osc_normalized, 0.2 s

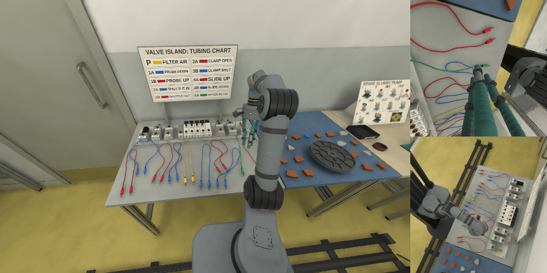R 478 -98 119, -35 5 -94, -60 -78 18, 28. Base. Head -5 44. Camera 21 162 631, 72 -6 -69, -9 -100 0

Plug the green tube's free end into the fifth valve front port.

[-0.101, 0.048, -0.113, 0.029, 0.196, -0.037, 0.57, 0.000, 0.000, 0.000, 0.000, 0.000]
